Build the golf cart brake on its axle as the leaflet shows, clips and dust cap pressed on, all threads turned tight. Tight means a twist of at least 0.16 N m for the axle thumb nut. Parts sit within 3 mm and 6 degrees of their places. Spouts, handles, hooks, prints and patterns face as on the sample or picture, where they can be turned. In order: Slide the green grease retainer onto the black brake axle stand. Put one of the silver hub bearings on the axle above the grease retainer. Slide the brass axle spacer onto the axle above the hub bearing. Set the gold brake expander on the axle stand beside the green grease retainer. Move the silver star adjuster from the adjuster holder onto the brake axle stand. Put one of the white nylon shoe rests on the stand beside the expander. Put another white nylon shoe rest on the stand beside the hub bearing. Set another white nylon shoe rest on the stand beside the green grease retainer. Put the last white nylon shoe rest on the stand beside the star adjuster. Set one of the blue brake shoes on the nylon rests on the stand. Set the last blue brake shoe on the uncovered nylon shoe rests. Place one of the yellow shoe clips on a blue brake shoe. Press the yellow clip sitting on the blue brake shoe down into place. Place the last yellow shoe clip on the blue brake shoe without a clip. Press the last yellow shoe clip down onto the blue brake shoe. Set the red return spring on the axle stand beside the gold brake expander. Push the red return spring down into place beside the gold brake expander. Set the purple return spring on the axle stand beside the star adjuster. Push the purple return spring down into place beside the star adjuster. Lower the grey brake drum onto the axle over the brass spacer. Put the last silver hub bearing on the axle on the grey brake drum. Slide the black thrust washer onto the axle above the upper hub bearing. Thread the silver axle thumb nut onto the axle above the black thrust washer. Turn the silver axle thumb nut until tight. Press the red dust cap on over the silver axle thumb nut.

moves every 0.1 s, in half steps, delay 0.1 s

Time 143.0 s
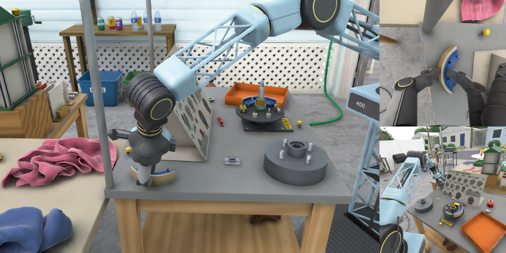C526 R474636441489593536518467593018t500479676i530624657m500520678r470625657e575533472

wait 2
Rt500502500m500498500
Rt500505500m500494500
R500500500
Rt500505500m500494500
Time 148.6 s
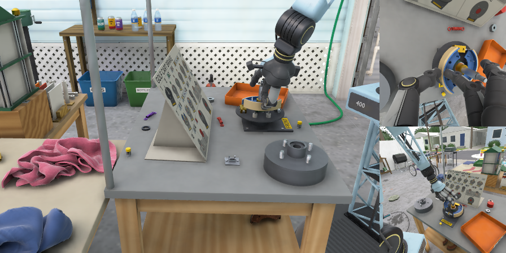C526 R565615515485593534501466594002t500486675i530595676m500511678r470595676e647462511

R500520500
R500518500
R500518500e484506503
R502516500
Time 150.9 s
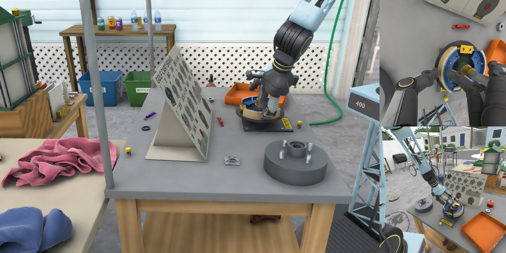C526 R565619515484593534501466594013t500480675i530613667m500517678r470612667e643463511

R494420500496490498500t500494500i500511491m500507500r500511492
R484402499496486498500i500508493r500508493
R470396497494484496500r500505496
R452400492494482496500
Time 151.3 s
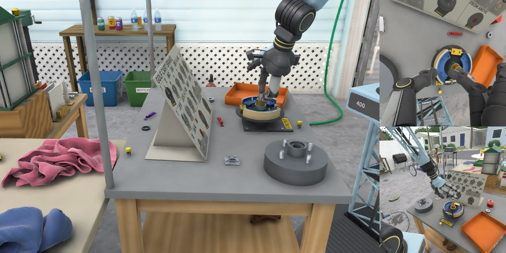C526 R562600515483594530492469595025t500475675i530624658m500524678r470623658e658460515

R436406490494480496500
R422418489496480496500
R412428487496482496500
R402438486496482496500
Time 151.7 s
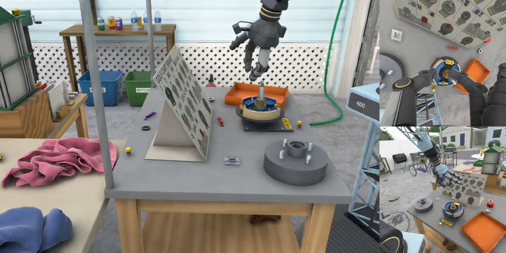C526 R546582512482595524478472594026t500474675i530624657m500524678r470625657e658460516

R398446486496482496500
R395456484496484496500
R393462482496484498500
R391466482496484498500
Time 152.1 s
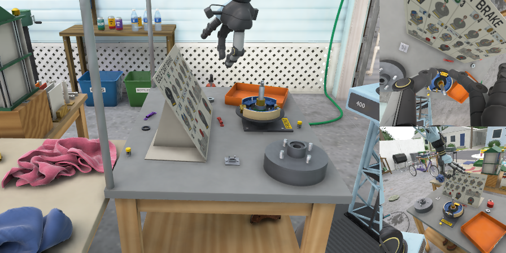C526 R524572508483597519465476591026t500474675i530624657m500524678r470625657e642464515

R393466482496484498500e416530505
R391466480496484498500
R393466478494484498500
R393468472494484498500
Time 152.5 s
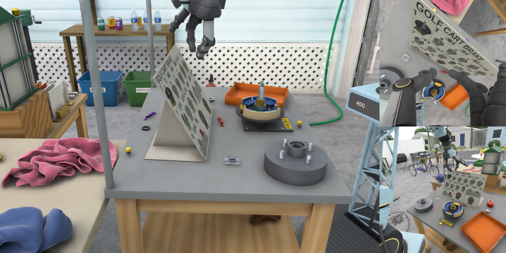C526 R501564504484598514454480587026t500474675i530624657m500524678r470625657e623471515

R395468470496484498500
R399468468496484498500
R403470464496484498500
R413474463498486498500
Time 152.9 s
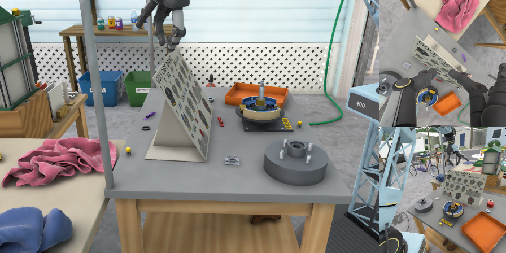C526 R480557497485599509444484581026t500474675i530624657m500524678r470625657e603484514

R425478461498488498500
R434482459498488500500
R437506462498486498500
R440538460498482496500e425590467
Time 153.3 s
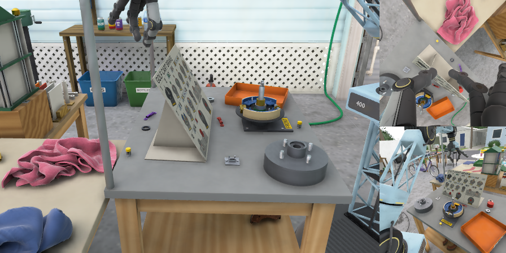C526 R466554489487599506436487576026t500474675i530624657m500524678r470625657e587500509

R445570462496480494500e435588461
R459590468498478494500e451574470
R471606477498478494500
R478614487498480496500
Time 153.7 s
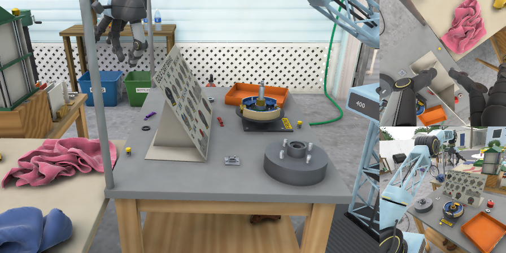C526 R456572483491600503424492565026t500474675i530624657m500524678r470625657e575517503

R484614491498482496500
R488612492498482496500
R490616494498482494500
R492616496498484494500
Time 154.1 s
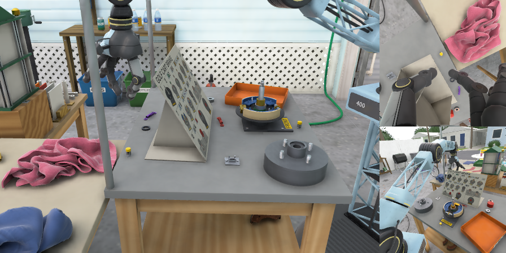C526 R453596481496600501416496554026t500474675i530624657m500524678r470625657e570526503

R496612498498484496500
R498610498498484496500
R498598500498486496500
R498578500500490498500
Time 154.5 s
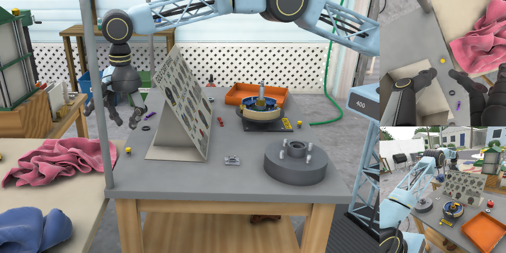C526 R453620481499600499410500544026t500474675i530624657m500524678r470625657e566535504

R500552500500494500500
R500532498
R500524500
R500516500500500500500
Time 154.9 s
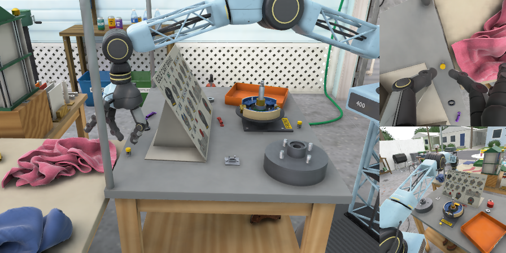C526 R453628480500600500409500541026t500474675i530624657m500524678r470624657e564538504

R502508500
R500504500
R500502500
hold
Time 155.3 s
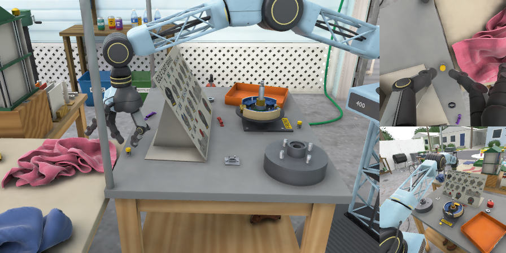C526 R453630481500600500409500541026t500474675i530624657m500524678r470625657e564539504

hold
hold
R500508500
R500518500
R500526500
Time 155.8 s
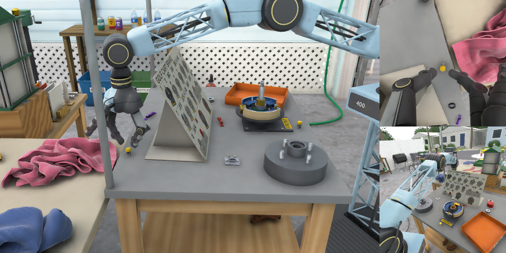C526 R453632481500600500409500541026t500474675i530624657m500524678r470624657e564539504

R500526500
R500522500
R500518500
hold
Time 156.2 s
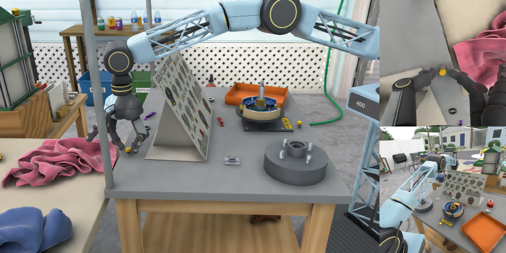C526 R453636480500600500409500541026t500474675i530624657m500524678r470624657e563541504

R502504500
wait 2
Rt500501500m500499500
Rt500504500m500496500
hold
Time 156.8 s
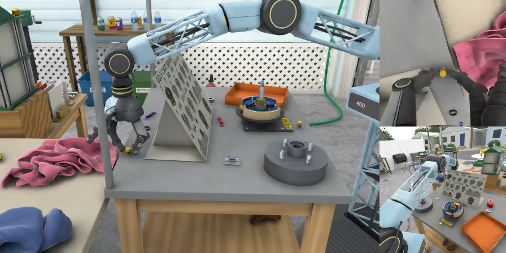C526 R453637480500600500409500541026t500475675i530624657m500524678r470624657e563541504

Rt500504500m500496500
Rt500504500m500496500
Rt500504500m500496500
Rt500504500m500496500
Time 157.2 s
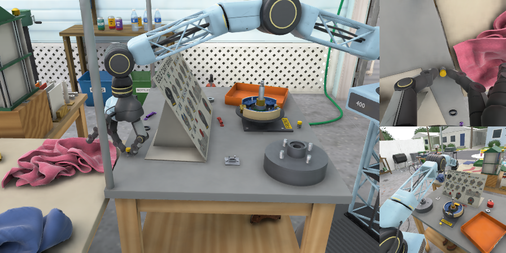C526 R453637480500600500409500541016t500479675i530624657m500519678r470625657e563541504

Rt500504500m500496500
Rt500499500m500499500
Rt500502499i500498502m500495498r500499501
Rt500505498i500493506m500491496r500495504
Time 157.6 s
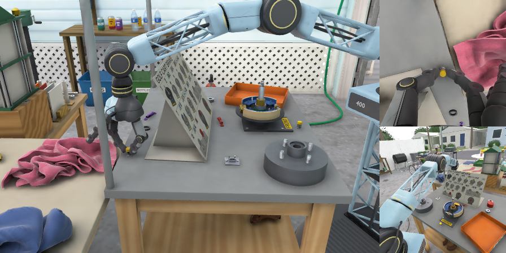C526 R453637480500600500409500541013t500481676i530624657m500517678r470624657e563541504

Rt500507497m500489495r500491508
R500498500i500492506m500490496
R500486500t500507498i500492506r500492506
R500472500i500492506r500492506
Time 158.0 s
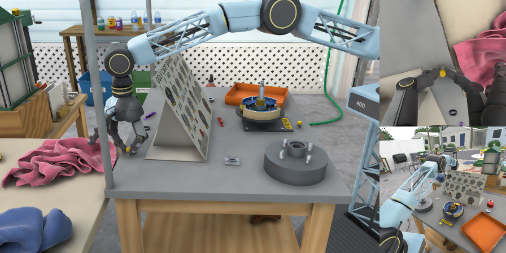C526 R453637480500600500409500541010t500482675i530616664m500516677r470617664e563541504

R500448500500496500500i500492505r500492506
R500426500500492500500i500492505r500492505
R502404500500490500500i500492505r500496503
R504392502500490500500i500492505
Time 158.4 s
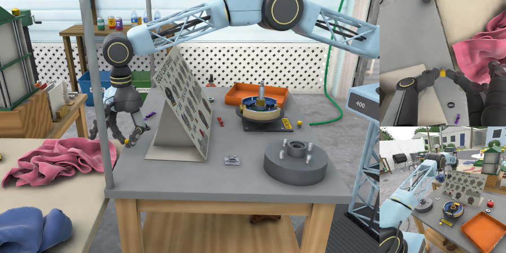C526 R453624481499600499407500538010t500482675i530607670m500516677r470607671e565535504

R504386502500488498500i500492505r500498501
R506386504500488498500i500494503r500501500
R508388504500488498500
R510386508500488500500
